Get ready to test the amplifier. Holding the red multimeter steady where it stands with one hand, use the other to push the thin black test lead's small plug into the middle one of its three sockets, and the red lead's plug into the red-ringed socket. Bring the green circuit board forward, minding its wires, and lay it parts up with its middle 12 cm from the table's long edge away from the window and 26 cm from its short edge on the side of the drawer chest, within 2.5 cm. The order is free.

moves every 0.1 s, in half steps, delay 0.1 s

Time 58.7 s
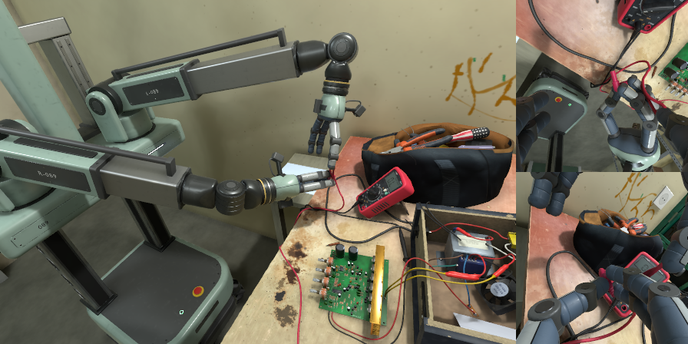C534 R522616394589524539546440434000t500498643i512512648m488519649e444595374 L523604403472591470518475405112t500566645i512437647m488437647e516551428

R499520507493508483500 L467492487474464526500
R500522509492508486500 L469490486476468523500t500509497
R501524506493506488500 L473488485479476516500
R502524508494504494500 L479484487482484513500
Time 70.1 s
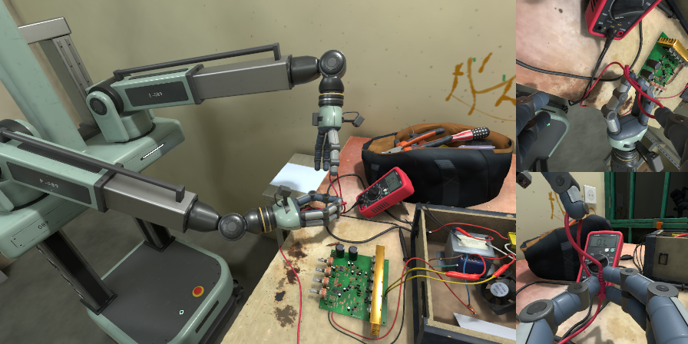C534 R526622379598502519519498402001t500490645i512508646m488509646e443611372 L525610399482585450508451413110t500565646i512437647m488437647e512559435

hold
Li500499500m500499500
Lt500503500i500496500m500497500
Lt500507500i500493500m500493500
Lt500509500i500491500m500491500
Lt500508500i500493500m500492500
hold
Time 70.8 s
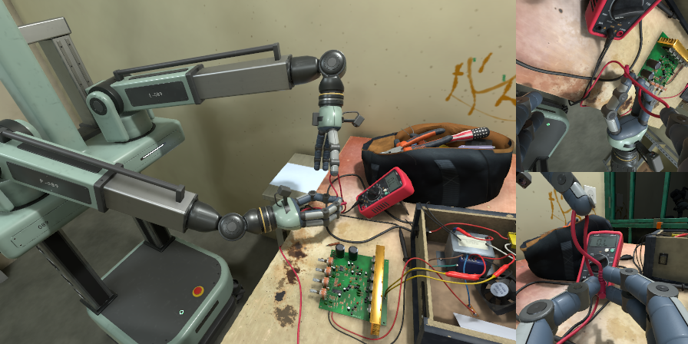C534 R526622379598502519519498402001t500490645i512508646m488509647e443611372 L525610399482585450508451413126t500572646i512429647m488429646e512559435

hold
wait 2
R498496501503498501500 L497498499497500502500
R495496503504494502500 L495498498493498508500
R491492505507488505500 L489498497485496518500
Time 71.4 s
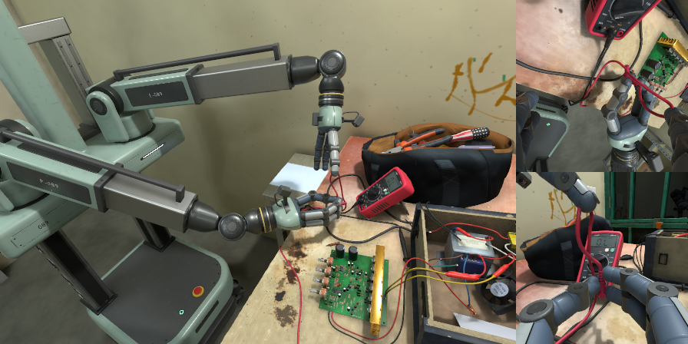C534 R526622379598502519519498402001t500490645i512508646m488509647e443611372 L525610399482585450508451413126t500575646i512426647m488426646e512559435

R488490507510484506500 L484500495478494526500
R487488510514480508500 L480500493472494532500
R485488511515478510500 L477500492468494537500
R484488512515476510500 L476498491468494537500
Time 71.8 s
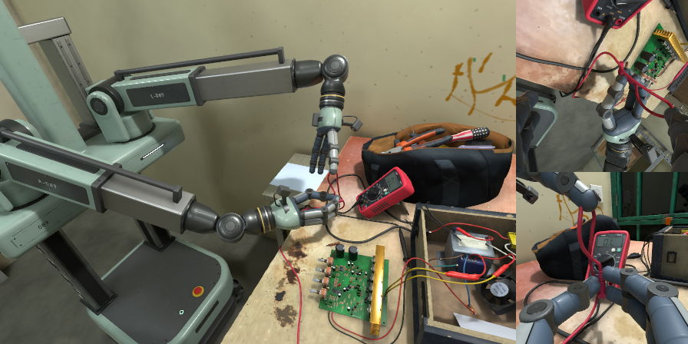C534 R524621380596504527527504404001t500490645i512508646m488509647e442609369 L523610398474576441517444419126t500575646i512426647m488426646e515564439

R484488512515476510500 L475496489466492538500
R484488512515476510500 L475494489468492537500
R484490512513478511500 L475492489468492537500
R485492511512478509500 L477490488469494534500
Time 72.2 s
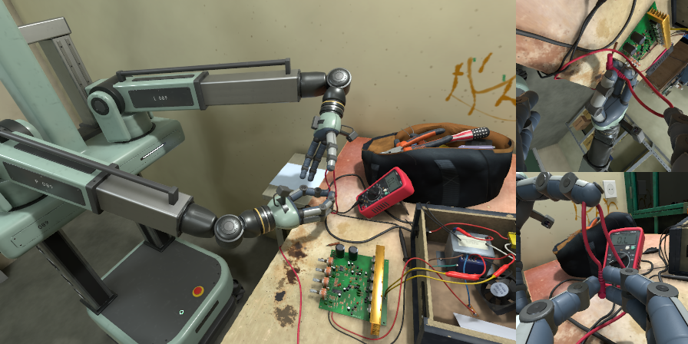C534 R521619382592506540539514409001t500490645i512508646m488509647e443607365 L519610396462557427533435432126t500575646i512426647m488426646e517573444

R487494510511482507500 L480488489474496531500
R489496509510484506500 L483488491479496524500t500501499
R491500508507490505500 L490486494486498515500
R494506506504494502500 L495484496492498509500t500503498
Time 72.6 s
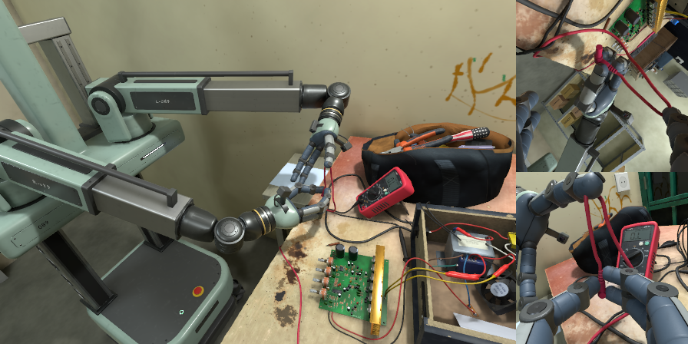C534 R519618384586508550547522415001t500490645i512508646m488509647e444605361 L515608394456538419547432443126t500573647i512426647m488426646e517582447

R496510505 L498484497t500506498
R497514502 L500484496t500508497
R497514502 L500484496t500510496
R498514501 L501482497t500513495
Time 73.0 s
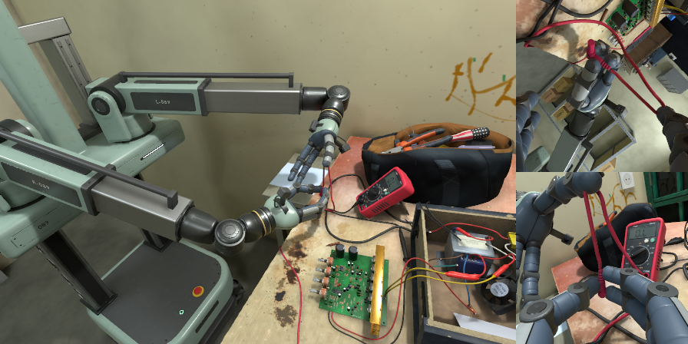C534 R518619385585507552550524417002t500490645i512508646m488510647e444606360 L515607393455534417551433445124t500567648i512426647m488426646e517583447

R499510503 L502488499t500509496
L500494500499500498500t500501500
Lt500497501
Lt500496502
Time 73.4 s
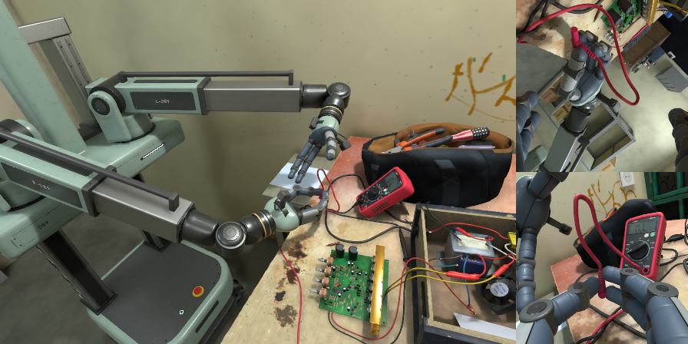C534 R518621385585508552549524416001t500490645i512508646m488510647e444608361 L515604393455533417550432446126t500579644i512426647m488426646e518581447

hold
hold
L501492502502500496500t500488500i500512500m500512500
L506484506506500490500t500488500
R501498497502502503500 L510466513513500479500t500489500i500511500m500511500
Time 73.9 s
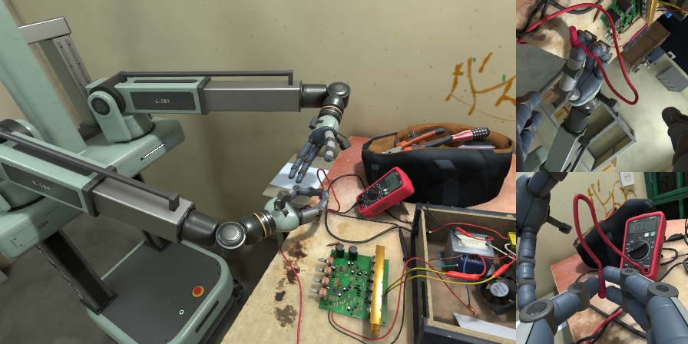C534 R518621385585508552549524416001t500490645i512508646m488510647e444608361 L515604393456534417549432446120t500569646i512432647m488432647e517581447

R503496498503506510500 L514452517519500469500t500492499i500510499m500510499
R507492496508510518500 L523440519527500455500t500493500i500510500m500510500
R512490498511516528500 L531434519532498443500t500494500i500504500m500504500
R518488495516522539500 L544444509535496432500t500494500i500504500m500505500
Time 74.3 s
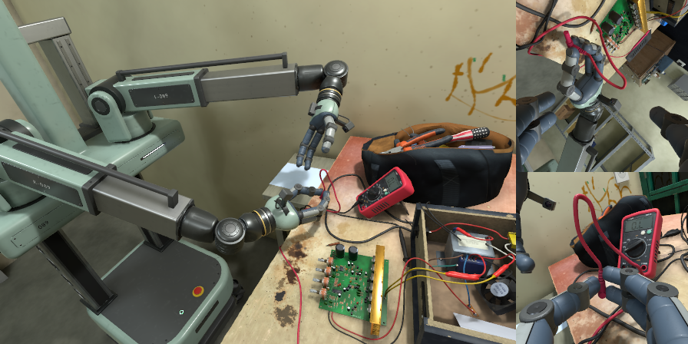C534 R519621385586512550545529415001t500490645i512508646m488510647e444606362 L518597396464551422536430438096t500558646i512445647m488445647e516569447

R524486493519530549500 L552462498534492426500t500499501i500505501m500505501
R527486491523538556500 L559480487536492422500t500501500i500503500m500503500
R531484489526546559500 L561492482538494421500t500498500i500501500
R533486488528554558500 L562500479543496422500t500494500i500504500m500504500
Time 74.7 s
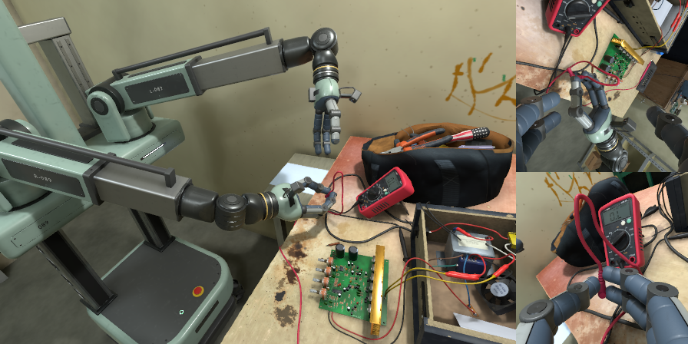C534 R523620384587532538520547414001t500490645i512508646m488510647e446596366 L528592396493575434510435425091t500556646i512449647m488449647e509550443

R535488489530558557500 L561508477547498425500t500484500i500512500m500512500
R535494489528562553500 L561516477551498427500t500497500i500502500m500502500
R535498489527564551500 L562524476553498431500t500503499i500496499m500496499
R533502488522564547500 L561534477551498436500
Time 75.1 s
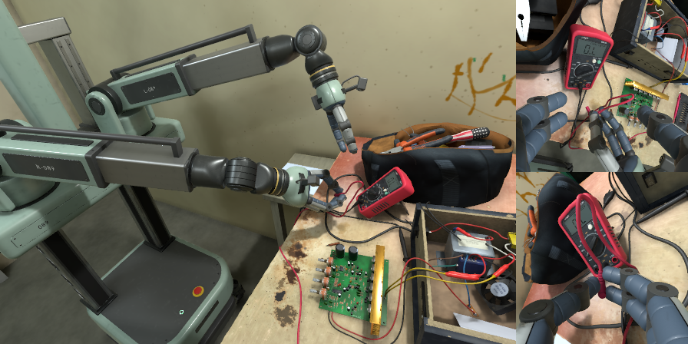C534 R529619382582554518476560424001t500490645i512508646m488510647e453584374 L539594393528585456488457410075t500547646i512455647m488455647e500545430

R532504487518564540500 L560542475546498447500i500495500m500495500
R528504489513558532500 L552552475532498463500
R523504492511548524500 L546556476
R515502494507536517500 L534550483
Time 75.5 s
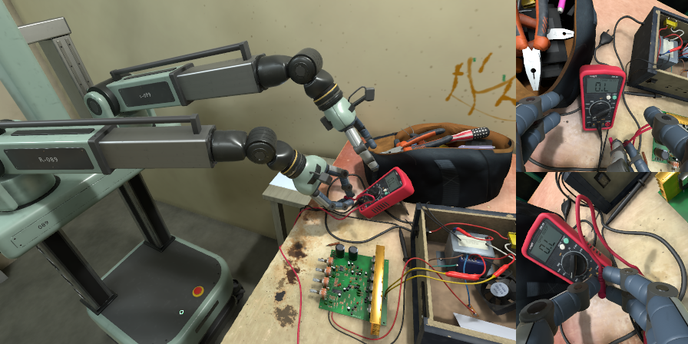C534 R534621380570571498440558445001t500490645i512508646m488510647e464576383 L549601390552582476480485403088t500553645i512448647m488448647e495552416

R510500497506524510500 L524536489
R503500498
R501500497502506503500 L503508498
hold
